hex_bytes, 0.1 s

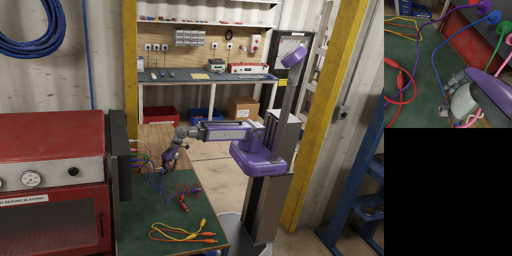R -50 1011 1451, 20 98 9, -83 22 -52, 32, tips 15 24 122, 24 70 123, 6 71 123, -9 32 79, -18 32 70. Base. Camera 1157, 3 45 89, 100 -8 0

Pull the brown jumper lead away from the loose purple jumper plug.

7F679D8087BF8C86A2A97800800800800800800800800800800800800800800800800800800
